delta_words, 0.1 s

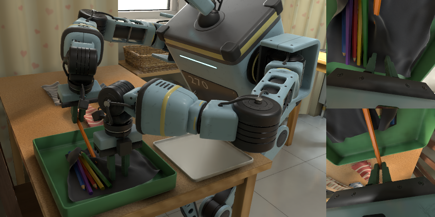R -234 424 878, -19 93 31, -86 0 -52, 9. L -91 489 699, 0 100 0, 86 0 52, 24. Base. Camera 506, 2 40 92, 100 -5 0

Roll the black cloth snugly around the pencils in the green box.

R left 5 up 1 away 7 tipaway 1 close 2 L right 1 down 4 tipaway 0 B500500500
